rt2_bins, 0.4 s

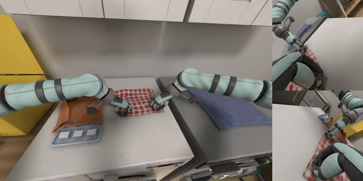R 528 -182 101, 0 0 -100, 1 100 0, 2, tips 14 36 101, 17 47 103, 3 54 104. L 514 1 101, 0 0 -100, 0 100 0, 5, tips 14 -34 101, 17 -49 103, 3 -54 104. Base. Head -8 22. Camera 246 -14 472, 76 -13 -63, -13 -99 4

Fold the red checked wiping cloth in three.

0 127 130 128 128 128 128 255 128 131 127 128 126 127 128 126 128 128 126 126 128 128 128 255 128 126 128 128 130 128 128 130 128 128 128 128 128 128
